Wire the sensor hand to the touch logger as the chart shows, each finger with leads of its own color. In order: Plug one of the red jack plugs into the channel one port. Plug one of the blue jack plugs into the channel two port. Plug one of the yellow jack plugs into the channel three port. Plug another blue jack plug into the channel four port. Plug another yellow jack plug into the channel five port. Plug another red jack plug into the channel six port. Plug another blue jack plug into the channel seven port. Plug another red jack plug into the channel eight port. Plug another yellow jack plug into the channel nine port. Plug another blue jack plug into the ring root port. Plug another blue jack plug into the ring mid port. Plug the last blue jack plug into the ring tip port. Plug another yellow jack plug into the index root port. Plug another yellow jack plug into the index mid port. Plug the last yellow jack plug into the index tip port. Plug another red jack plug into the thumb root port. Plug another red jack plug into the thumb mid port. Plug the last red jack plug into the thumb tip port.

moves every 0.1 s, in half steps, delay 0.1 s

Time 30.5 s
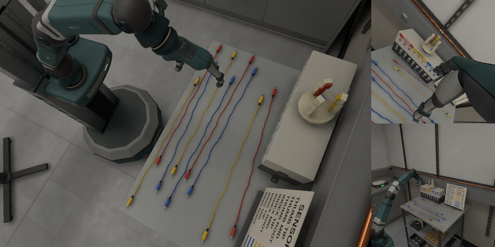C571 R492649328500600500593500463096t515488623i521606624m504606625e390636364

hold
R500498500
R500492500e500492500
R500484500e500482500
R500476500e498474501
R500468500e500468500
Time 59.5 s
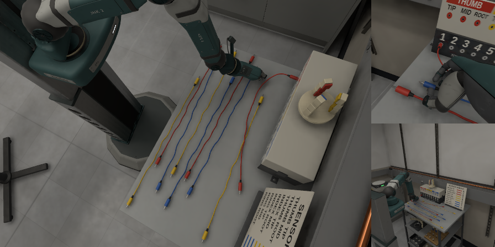C571 R542738375525588540585500447010t518529606i517565608m506543574e475610366

R499512498
hold
R500510500t499505501i500496501
hold
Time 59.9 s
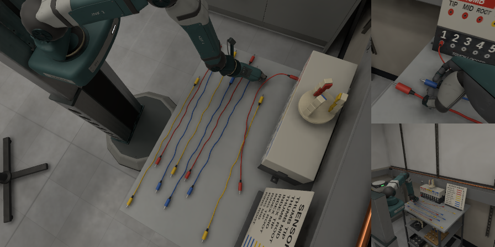C571 R542739375525588540585500447010t518529606i518564607m506543574e475611366

Ri500496500
Ri501495500
Rt499502500
Rt499502500i501496501
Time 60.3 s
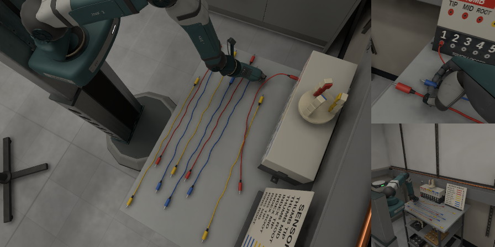C571 R542739375525588540585500447003t519533606i518559607m506543574e475611366

Rt499502499i500497499
Rt500511494i502490494m500500498
Rt501519489i503483489m500500497
Rt501520489i503482489m500500497
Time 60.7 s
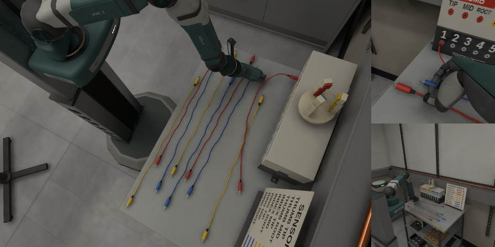C571 R542739375525588540585500447001t519534605i520557606m506544573e475611366

Rm500500497
Rm500500497
Rt502520488i504482488m500500497
Rm500500497
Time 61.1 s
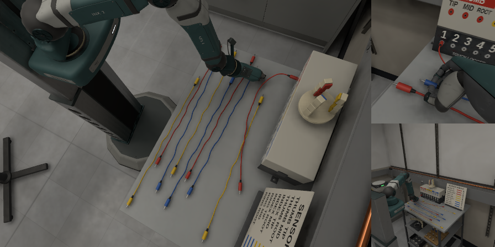C571 R543739375525588540585500447000t519535606i519556607m507544569e475611366

hold
Rm500500497
hold
R497500500
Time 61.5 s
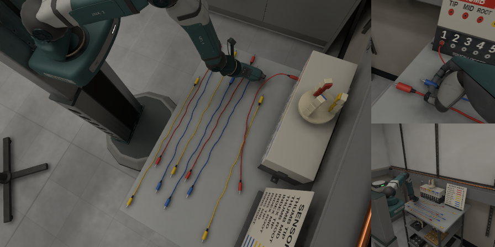C571 R543739375525588540585499448000t519535606i519556607m507544565e475611366

R497484500501502502500m500501498
R500458497507508503500
R504432495514516505500t501516491i503484491m500501498
R507432493520522508500t500512494i502488494m500501498
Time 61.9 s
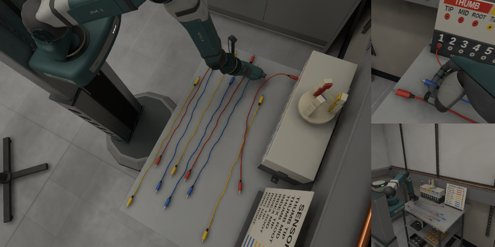C571 R543733374526587542583503444000t519535606i519557607m507545563e474607366

R509448491523526508500t500509496i502491496
R507464490523526508500
R507472490521526509500i497491495m500500501
R507476490521528509500t502510495
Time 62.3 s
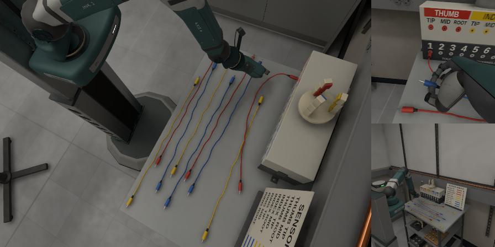C571 R544722373530580552568520430001t517535607i519556608m507545562e470595364

R507480490521528509500
R507484490520528508500
R507488490520528508500
R507490490520528508500
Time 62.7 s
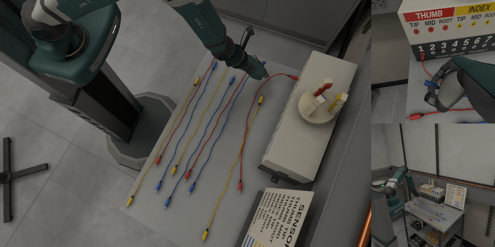C571 R546718371536574557553534422001t518535606i518556608m507545562e469593364

R506492491519528509500
R506492491519528509500
R506494491519528509500
R506496491519530509500
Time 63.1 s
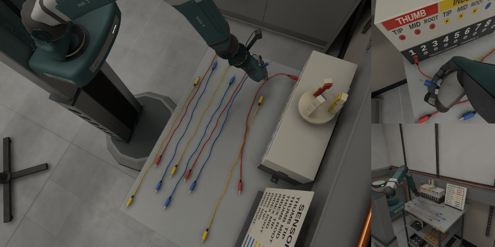C571 R548716369544568559533549419001t518535606i518556608m507545562e469592363

R506500491519530509500
R507500490517530507500
R507502490516530508500
R507504490516530508500
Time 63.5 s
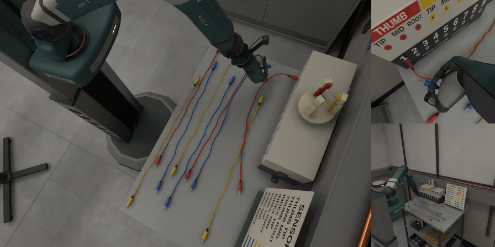C571 R550716367554563556509562422001t518535606i518556608m507545562e469592363

R509506489516530508500
R511508487516532508500
R513510488516532508500
R517516485514532509500t501511494i502490494
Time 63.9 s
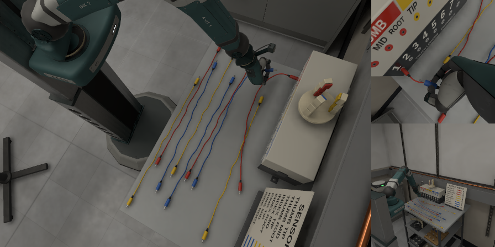C571 R553717365563560550487571431001t518535606i518556608m507545562e470595362

R523522481513532508500t501510495i502491495
R535532477512530506500
R546540472509526506500t501512493i502489493
R546538472506520505500t502514492i502487492
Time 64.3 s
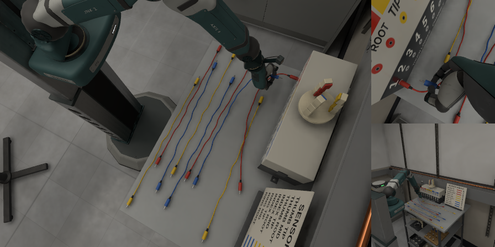C571 R560724360570559541469576443001t518535606i519556608m507545562e473605361

R538530477504512502500t502516491i503485491
R522516486t502518489i503484489
R508506494t503520488i503482488
Rt502516491i502485491
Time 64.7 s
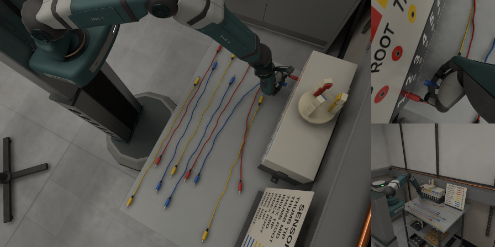C571 R566728357571560538465576446001t518535606i519556608m507545562e475613360

Rt502512494i502489494m500500499
Rt501510495i501491495
Ri501491495
hold
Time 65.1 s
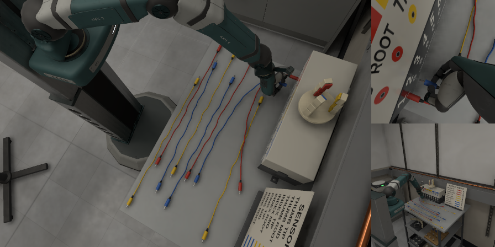C571 R566728357571559538465576446001t518535606i518556608m507545562e475613360

hold
R505500496499500498500
R508500494498498497500
R510500493
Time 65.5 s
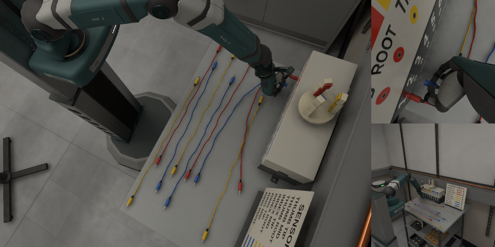C571 R567728356571559538466576445001t518535606i520557608m507545562e475613359

R510500493
R508500494
R509500496500502500500
R506498495501508492500
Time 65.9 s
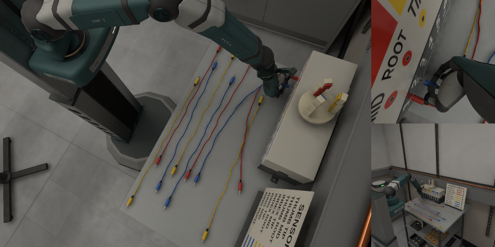C571 R569728355572559538466576445001t518535606i520557608m507545562e475615359

R505498496504512485500t502511494i501489494m500500501
R503498498503510488500t502513493i501487492
Rt502515491i502485490
R503496498t502517490i501483489
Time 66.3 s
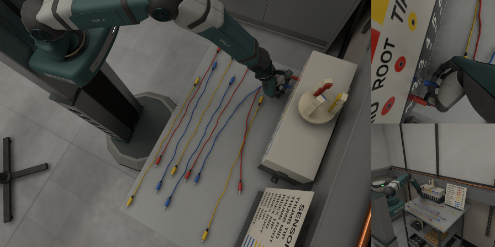C571 R569728355578552534469580449001t518535606i520557608m507545562e475615359

Rt503519488i502482487
Rt504521487i504481486
hold
R508500497
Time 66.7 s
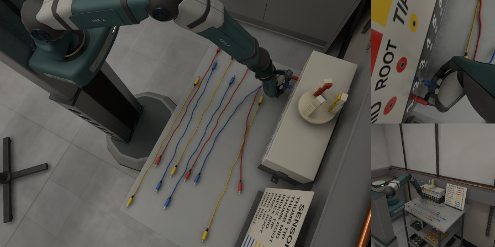C571 R570728354578552534469580449001t518535606i518557608m507545562e475614359

R513500493
R517498493
R516498495
R518496494
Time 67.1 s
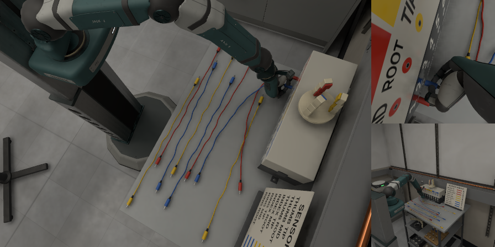C571 R571728354578553534469580449000t518536606i518557608m507545562e476616359

R518494494
R516496495
R513498498
hold
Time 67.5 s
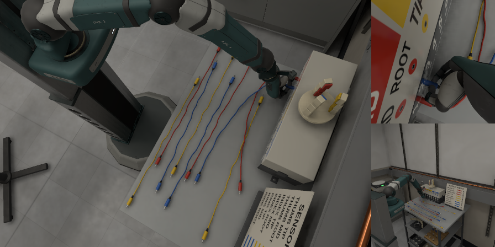C571 R572728353578553534469580449000t517536606i518557608m507545562e476617358

hold
R506498498
R503498500
R498498501
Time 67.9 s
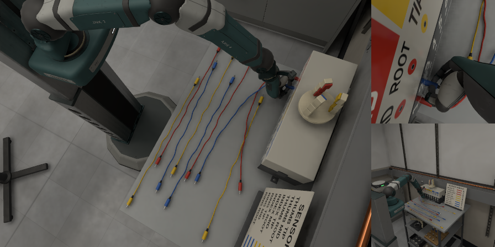C571 R572728353578552534469580449000t518536606i518557608m507545562e476617358

R497498502t503515491i503484490
Rt501505497i501494497
Rt499499500i500501500
Rt499496501i499503500
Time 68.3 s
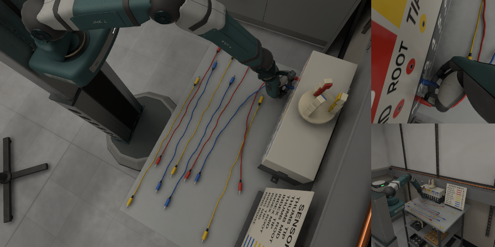C571 R572728353578552534469580449002t518535606i518558609m507545562e476616358

Rt499495501i499505499
Rt499493500i499507499m500499505
Rt500497500m500498507
Ri500502500m500498507
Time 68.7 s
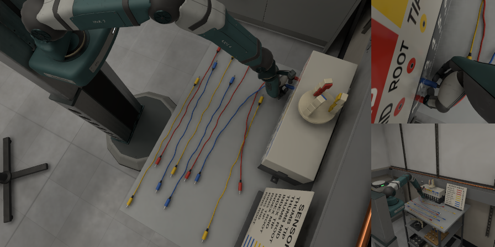C571 R572728354578552534469580449010t517529607i518564608m507544565e476616359

R497498500m500500506
R482492499i500499500m500500505
R464482499
R444468501494492499500
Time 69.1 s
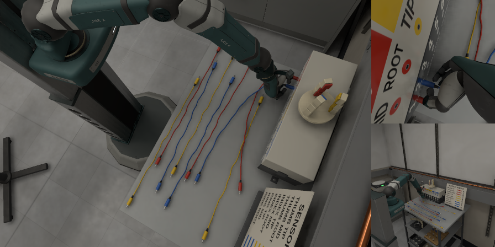C571 R568726354578552534469580449010t518529607i517565608m507543573e475611358

R432460502490482497500
R441466501485476496500
R458478496482472496500
R473488493482470496500
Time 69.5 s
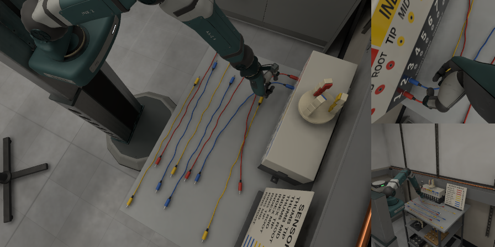C571 R557719354574553541479576439010t518529607i517565608m507543574e472600358

R480492492482470496500
R481494491481470494500
R483496490479472495500
R486498491479472495500
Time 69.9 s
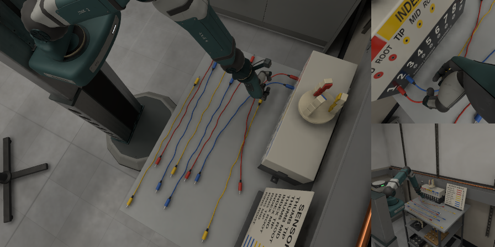C571 R552718352567557548497566425010t518529607i517565608m507543574e470595356

R487498489479472495500
R489500488479472495500
R489502488478472496500
R489502488478472496500
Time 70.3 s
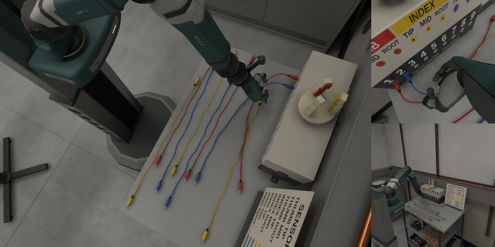C571 R548718349557564552519552416010t518529607i517565608m507543574e469594353

R489502488478474496500
R489504488478474496500
R489506488478474496500
R490506490476474498500
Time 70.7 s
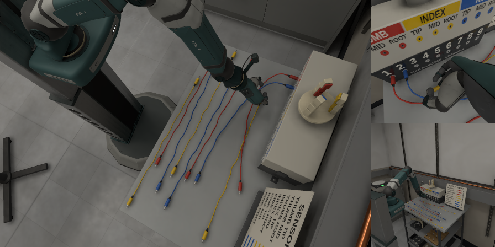C571 R546719347549570551535538414010t518529607i517565608m507543574e469594352

R490508490476474498500
R492510489476474498500
R492512489476476498500
R492516489476476498500
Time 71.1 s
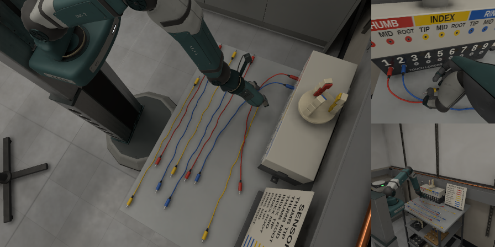C571 R543722344540580546554520418010t518529607i517565608m507543574e469596350

R492520489476476498500
R492528489473476497500
R492534489474476499500
R493542493482484499500
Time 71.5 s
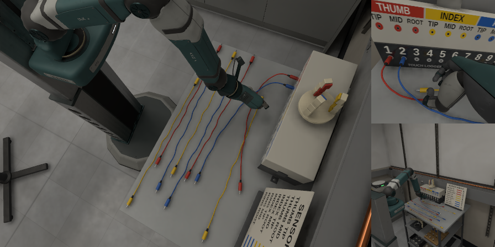C571 R542727342535586538567506426010t518529607i517565608m507543574e470599348

R495542496489490498500
R499526498
hold
R499500498500500500500
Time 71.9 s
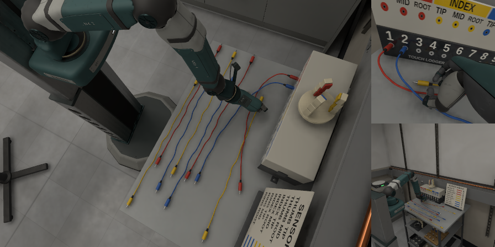C571 R541734341533588533572500430010t518529607i517565608m507543574e472606347

hold
R501502502
R511504505
R520506508500498500500
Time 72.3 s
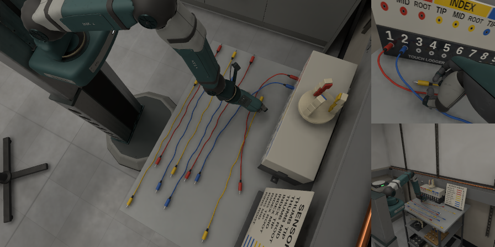C571 R542734341533588534572500430010t518529607i517565608m507543574e472607348

R521510509
R519514509500498500500
R512520503
R506522501
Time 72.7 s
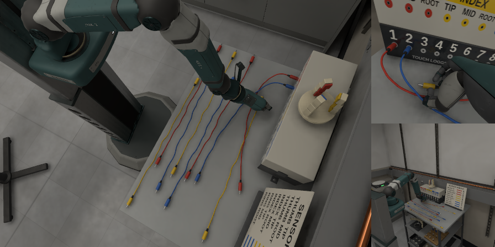C571 R546737343532588534573500432010t518529607i517565608m507543574e473611349

R500518500
R499514498
hold
Rt500504500i501495500
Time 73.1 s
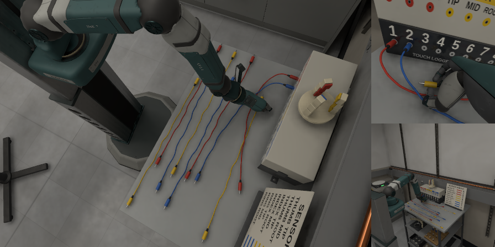C571 R546739343532588534573500432010t518529606i518565608m507543574e474613349

hold
hold
Rt499499500i500496500
R500510500i500496500
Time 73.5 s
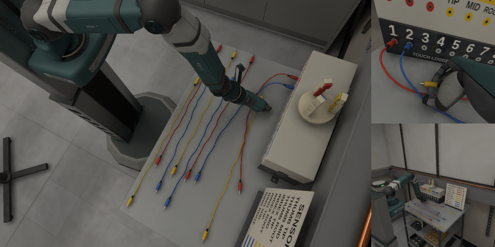C571 R546739343532588534573500431006t519531606i519560607m507543574e474613349

Ri500496501
Ri500500501
Rt500508498i501494497m500500499
Rt501517493i503487492m500500497
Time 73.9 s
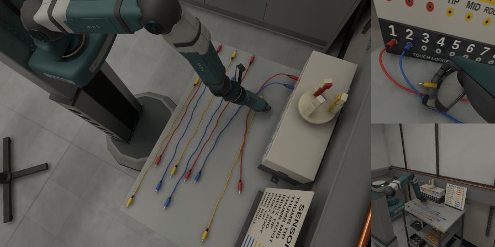C571 R546739343532588534573500431005t519530605i519557607m507543574e474613349

Rt502521490i504483489m500500497
Rt501520490i503484490m500500497
Rt501520489i504483489m500500497
Rt501520489m500500497
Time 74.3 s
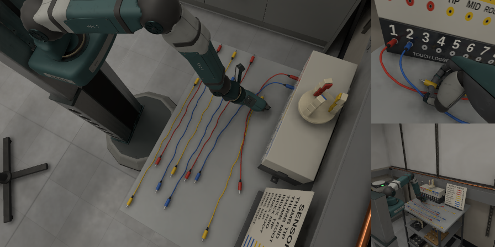C571 R546739343532588534573500432001t520534606i519555606m507543570e474613349

Rt501520488i504482488m500500497
hold
R502508499t501520488m500500497
R500494500
R500476500503502500500
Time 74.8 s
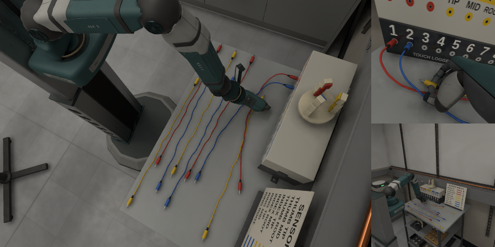C571 R546739343532588534573500432000t520534606i519556607m507543566e474613349

R500450503511510502500t501519489i504482489m500501498
R496432505520518503500t500515492i503485492m500501498
R496438508524522505500t499511494i502489494m500501498
R497456510524524505500t499510495m500501498
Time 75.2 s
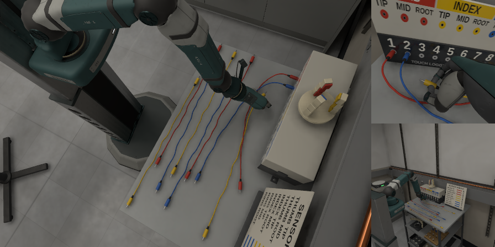C571 R545730343534586538568506427000t519534606i519556608m507544564e472604349

R499472508524524505500t500510495i501490495
R497478507524526505500i499490494m500501500
R496482508524526505500
R497486510524526505500
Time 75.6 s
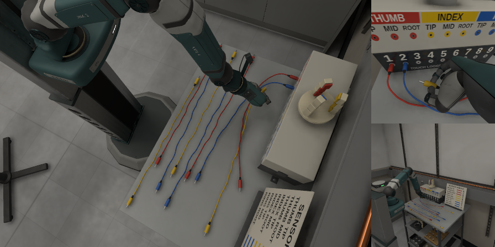C571 R545722345539580547553523418001t517534607i519555608m507545562e469596350

R500488510522526506500
R499490508522526506500
R499492508522526506500
R499494508522526506500
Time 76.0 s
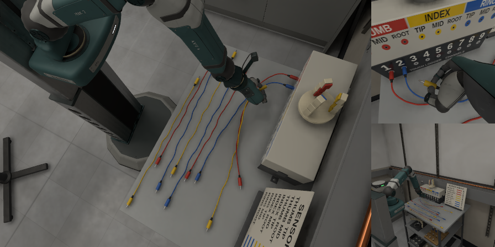C571 R545719348546572552532541415002t518534607i519555608m507546562e468593352

R500496507520528508500
R501498509520528508500
R501498509519528506500
R501498509519528506500
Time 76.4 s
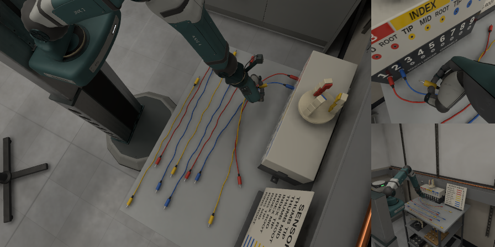C571 R545718350552567553514554417002t518534607i519555608m507546562e468592353

R503500508517528507500
R506504508519528509500
R509506506519530509500t502511494i502491495
R514508502516530508500
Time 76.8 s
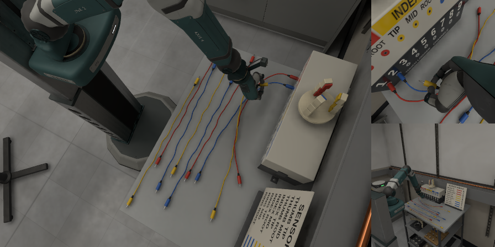C571 R546718352561563549491566426002t518534607i519555608m507546562e468593355

R520514500516530508500
R528522497515530507500
R542530489512528506500t502512494i501489494
R549538482509524506500
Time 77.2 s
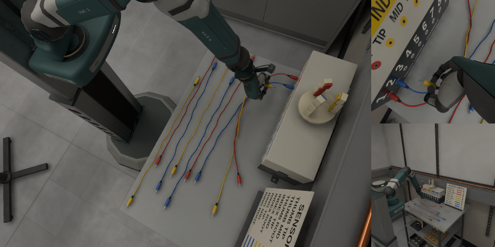C571 R552722351568561541472573438002t518534607i520556608m507546562e471600356

R545534480505516504500t502514492i501487492
R533524484t502516491i501485491
R517512490500502500500i501486491
Rt502513493i501488493
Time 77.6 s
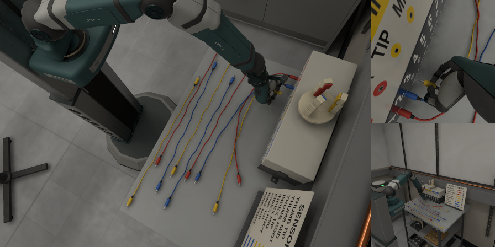C571 R561728348570561537464574444001t518534607i519555608m507546562e474610355

Rt502511494i501491494
hold
Ri500490494
Ri502491495
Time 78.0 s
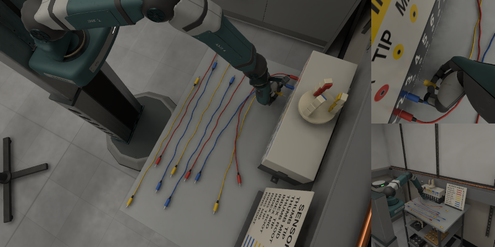C571 R561728347570561537464575444001t519534606i519556608m507546562e474610355

hold
R502500499498498497500
R506502495497494492500
R510504493496494491500
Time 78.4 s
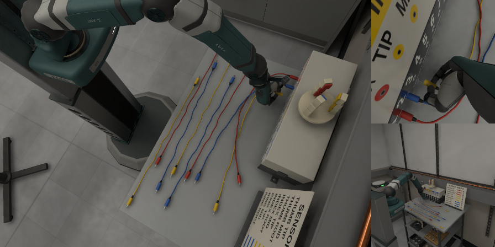C571 R561728347570560537466575443001t519534606i519556608m507546562e474610354

R511502495
R509500496
R508500494
R505500494500504497500
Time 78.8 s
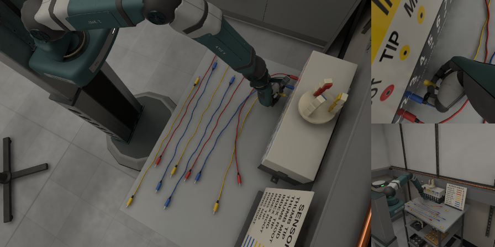C571 R564729346572559538470575441001t519534606i519556608m507546562e474612354

R505498494503510488500
R504496495504512485500
Rt502512494i502488493
Rt503515492i503486491
